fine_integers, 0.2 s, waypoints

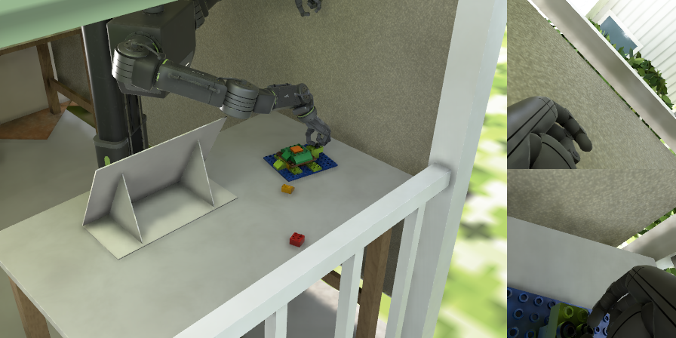R 547 108 50, -9 -10 -99, 95 29 -12, 3, tips 14 27 90, 15 48 91, 5 38 54, -8 35 48, -18 34 44. L 469 341 414, 48 -13 -87, -84 23 -50, 11, tips 14 -22 90, 14 -56 91, 5 -37 62, -8 -34 55, -18 -33 50. Base. Camera 819 -1597 1077, -23 81 -55, 96 28 0
54722,10818,5042,-18430,-25114,2095,331,1432,2680,9037,1541,4782,9119,535,3761,5379,-826,3523,4815,-1824,3433,4390,46940,34105,41364,-16803,21915,-5860,1130,1411,-2250,9048,1440,-5597,9125,541,-3683,6244,-840,-3370,5526,-1802,-3296,4970,0,0,0

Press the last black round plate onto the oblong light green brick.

54605,10829,4961,-19418,-26209,1507,14,1461,3006,8885,1553,4495,9021,534,3714,5422,-830,3535,4792,-1768,3357,4451,46937,34086,41360,-16803,21913,-5858,1116,1417,-2256,9049,1481,-5594,9121,539,-3700,6189,-847,-3407,5485,-1766,-3299,4937,-4,-11,2
